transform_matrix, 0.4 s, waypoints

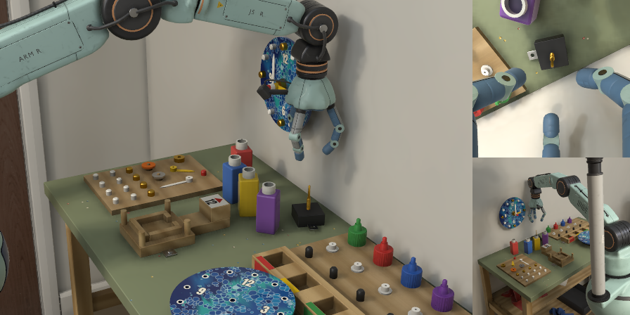R 655 -128 165, 0 0 -100, 86 51 0, 55, tips 0 -36 147, 31 18 147, -31 18 146. Base. Camera -145 -1325 779, 43 81 -41, 88 -47 1
matrix: -0.508 0.861 0.003 0.655 0.861 0.508 -0.005 -0.128 -0.005 0.000 -1.000 0.165; gripper: 0.055; thumb: 0.000 -0.036 0.147; index: 0.031 0.018 0.147; middle: -0.031 0.018 0.146
base: 0.000 0.000 0.000

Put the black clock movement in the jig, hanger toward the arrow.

matrix: -0.484 0.875 0.001 0.661 0.875 0.484 -0.003 -0.127 -0.004 0.000 -1.000 0.107; gripper: 0.056; middle: -0.031 0.018 0.147
